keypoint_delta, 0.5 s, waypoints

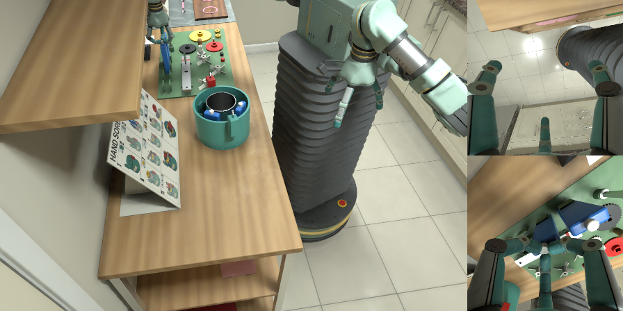R -331 761 1338, 0 100 0, 83 0 55, 11, tips 0 -14 130, 11 7 129, -11 7 129. L 293 592 697, 0 100 0, -47 0 88, 142, tips 0 82 147, 71 -41 147, -71 -41 147. Base. Camera 1780, -2 75 66, 100 3 0

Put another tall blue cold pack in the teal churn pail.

R509446490505500505487501492t500516488i480489482m520488482 L500500501499500499499499499t500500500i500500500m500500500 B500500500
